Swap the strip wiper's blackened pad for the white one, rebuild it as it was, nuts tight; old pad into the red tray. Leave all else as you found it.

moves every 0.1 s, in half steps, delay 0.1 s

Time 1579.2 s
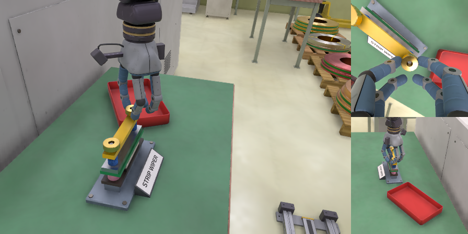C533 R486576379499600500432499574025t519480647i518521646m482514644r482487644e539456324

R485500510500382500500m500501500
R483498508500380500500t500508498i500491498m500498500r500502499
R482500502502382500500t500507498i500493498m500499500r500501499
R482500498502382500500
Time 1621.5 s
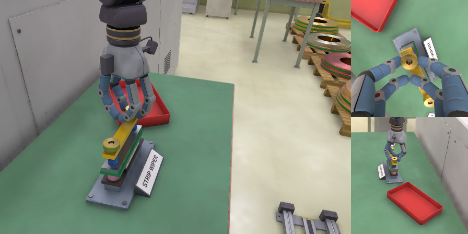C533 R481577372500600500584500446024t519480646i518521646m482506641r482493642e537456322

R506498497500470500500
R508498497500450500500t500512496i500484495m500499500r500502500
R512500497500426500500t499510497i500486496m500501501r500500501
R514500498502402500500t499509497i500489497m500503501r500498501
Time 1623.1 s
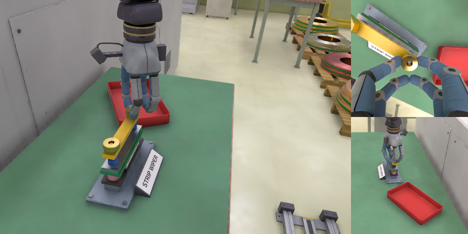C533 R486576378500600500440500580024t520481647i518521646m482507643r482491643e539456324

R487500512502382500500t499506498i501491498m500504502r500496501
R483500508502382500500t499505498i501493498m500505502r500495501
R483498506502380500500t499506498i501493498m500503501r500497501
R482500502500380500500i501492497m500501500r500499500
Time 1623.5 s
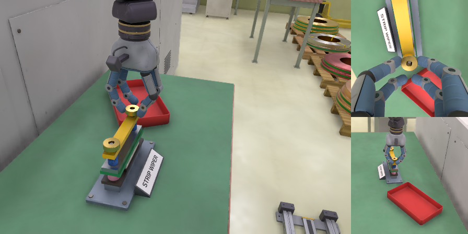C533 R484576380500600500401500510025t519480647i518521647m482512645r482487644e537458326

R482500498500380502500t499508498i501490497m500498499r500502500
R481500496500382502500t499510497i501488496m500496498r500505498
R485500490502382500500t499507498i501492498m500499500r500501500
R485500490502382500500t499508498i501491498
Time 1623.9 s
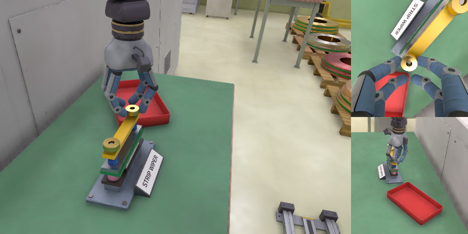C533 R480576379500600500425500434024t519480647i518520646m482509643r482490643e536458325

R490500483502380500500t499506498i501493498m500503501r500497501
R490498483500382502500i501493498
R496500480500382502500t499505498i501495498m500504501r500496501
R500500482500382500500i501496498
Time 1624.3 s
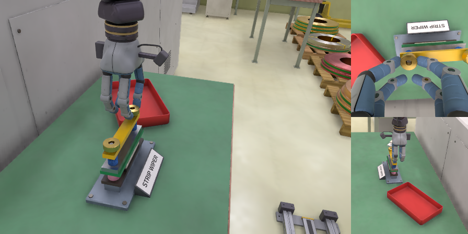C533 R479576376500600500498500400025t519479647i518520647m482512644r482487644e535458324

R502500484502392500500t500507498i501494498m500501500r500499500
R503500488500414500500t500510497i501490497m500495499r500504499
R505500491500446500500t500507498i501492498m500498500r500502500
R504500496500476500500t500507498i501492498m500499500r500501500
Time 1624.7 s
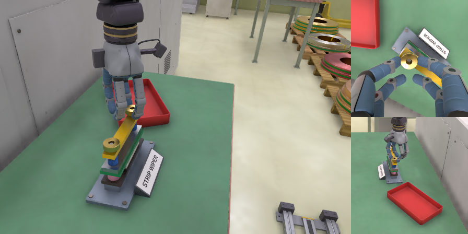C533 R479576373500600500555500417025t519480647i518520646m482511644r482488644e536457322

Ri501493498
Ri501493498
R500500500500500500500i501492498m500499500r500501500
Rt499509497i501491497m500498499r500502499
Ri501491497
R500500500500504500500t500505499i501495499m500499500r500501500
R500500500500508500500t501500500i500500501m500501501r500499501
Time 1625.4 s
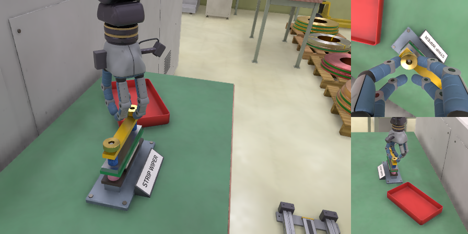C533 R480576373500600500558500418024t519480647i518520646m482510644r482489644e536457322

R498500502500520500500t500499500i500501500m500502501r500498501
R496500504500534500500t500499500m500503501r500497501
R497500508498558500500t500499500i500501500m500503500r500497500
R497500512498586500500i500501500m500503500r500497500
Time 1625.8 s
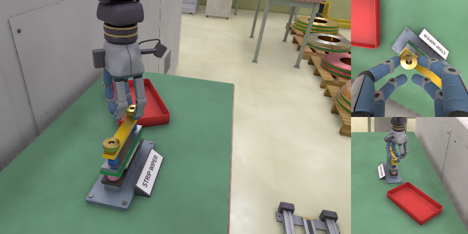C533 R479576374500600500542500409028t519477647i518522647m482512645r482487645e536457323

R498500516500604500500t500495500i500505500m500506500r500494500
R500500516500610500500t500493499i500508500m500512501r500489501
R504500516498610500500t499495499i500506499m500512501r500489501
R508502515498612500500t499499499i500503500m500510501r500491501
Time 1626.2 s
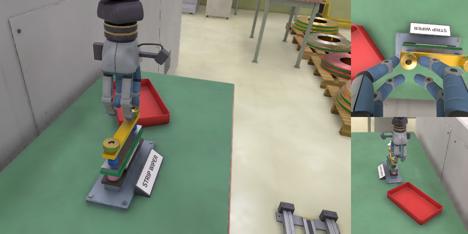C533 R479576377500600500482500402036t519473647i518525647m482518645r482481645e535458324

R510500515500612498500r500495501
R514500513500612498500m500503501
R515500508498610500500
R515500506498610500500
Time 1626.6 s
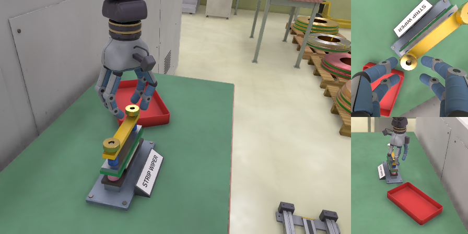C533 R481576380500600500413500451041t518472646i518528647m482528646r482473646e536458326

R516500502500612500500
R516500500500612500500
R518500496500612500500
R515500494498610500500
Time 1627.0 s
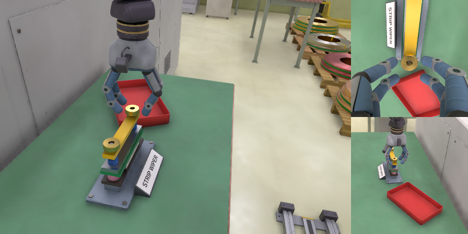C533 R484576380500600500402500517040t518472646i518528647m482528647r482472646e538457325

R513500490498610500500
R511500489500610500500
R509500489500588498500
R505500493500548500500
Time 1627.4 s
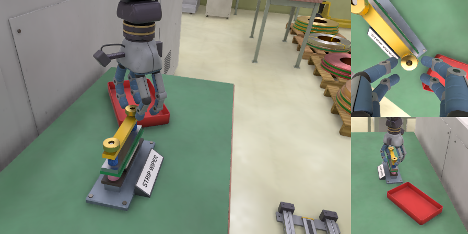C533 R487576378500600501449499586040t518472646i518528647m482528647r482472646e540456324

hold
hold
hold
Rt500503500i500496500m500496500r500503500
Rt500506500i500493500m500495500r500504500
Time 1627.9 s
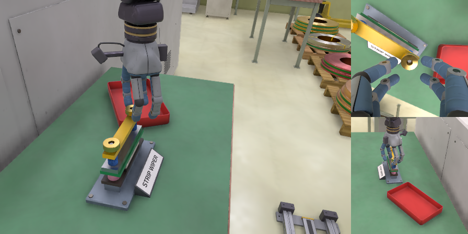C533 R487576378500600501460499592040t518472646i518528647m482528647r482472646e540456324

Rt500509500i500495500m500495500r500504500
Rt500504500i500495500m500495500r500504500
Rt500504500i500495500m500495500r500504500
Rt500499500m500495500r500504500
